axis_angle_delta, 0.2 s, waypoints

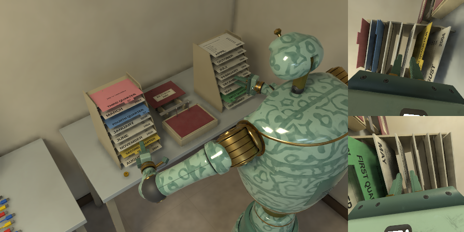R 611 -326 954, 93 36 -1, 1 0 100, 22. L 546 332 919, 94 -33 1, 0 -1 -100, 22. Base. Camera -390 722 2041, 62 -38 -69, -57 -82 -6

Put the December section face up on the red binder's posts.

right position: 0.4 -0.1 0.0; rotation: -0.46 0.67 -0.58 0.2
left position: 0.0 0.0 0.0; rotation: -0.31 -0.57 -0.76 0.1
base: 0.0 0.0 0.0
